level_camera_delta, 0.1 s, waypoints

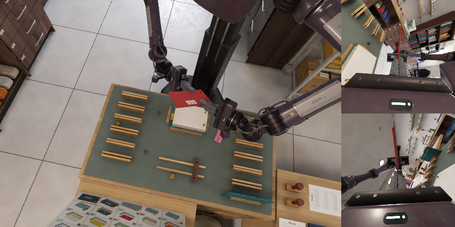R 132 815 463, 53 -37 -76, -10 87 -49, 0. L 166 777 389, -76 25 60, 10 -87 49, 1. Base. Camera 988, 5 91 40, 100 -6 0

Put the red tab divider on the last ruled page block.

R500500501500500501499 L499500500500500500525 B500500500
